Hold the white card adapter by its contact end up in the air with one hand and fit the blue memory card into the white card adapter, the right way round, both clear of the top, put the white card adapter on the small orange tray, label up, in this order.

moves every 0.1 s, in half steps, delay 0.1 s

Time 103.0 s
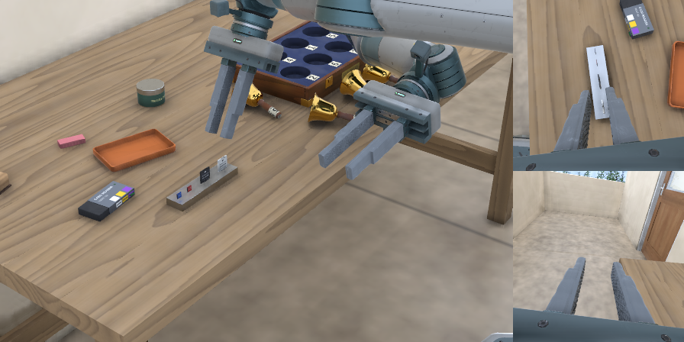C531 R524662516434522429427500568038e551658645 L478683574470587460420501561022e530600525

L500534497
hold
hold
L503498498
hold
L502498499
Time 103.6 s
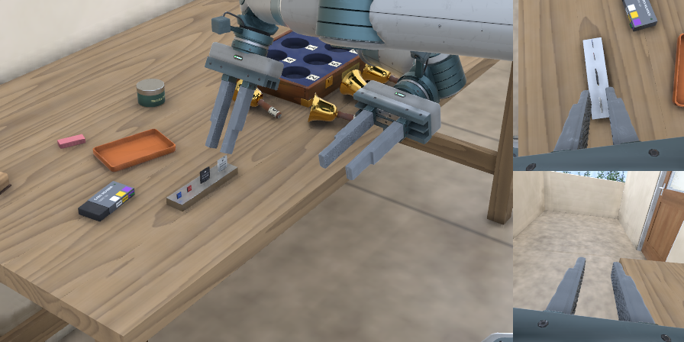C531 R524662516434522429427500568038e551658645 L478689575470587460420500561022e531606526

hold
hold
R502498496
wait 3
L503504498
L503512498500498500500
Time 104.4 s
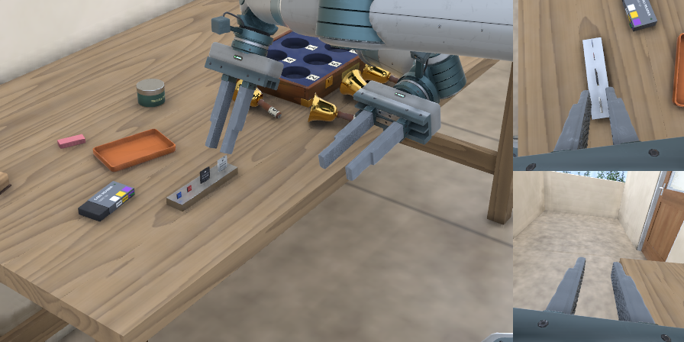C531 R524662515434522429427500568038e551658645 L478689575470587460420500561022e531606526

L502520496
L500524497
L502520499
L504514499
L504506499
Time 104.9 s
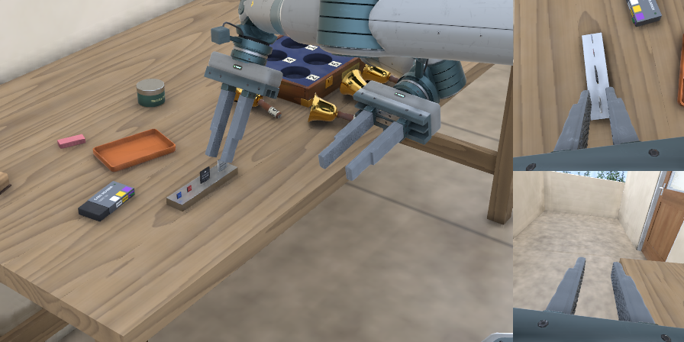C531 R524662515434522429427500568038e551658645 L478694574470587460420500560022e531609527

hold
hold
L502498499500500500478
hold
L502498499
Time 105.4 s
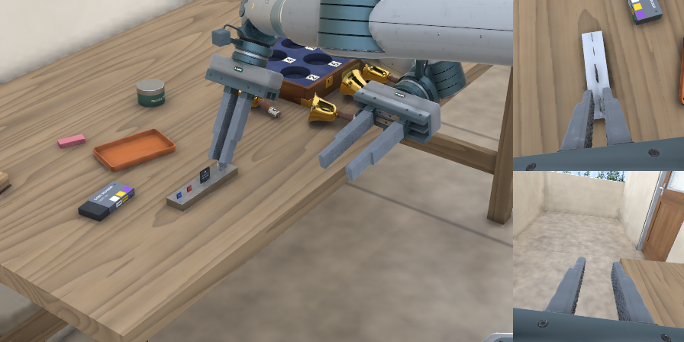C531 R524662515434522429427500568038e551658645 L478694574470587460420500560002e531610527

hold
L502496499
L502484499
L503470498
L506454491502498499500e495468494
L509448483500492497500
L519450465500482490500
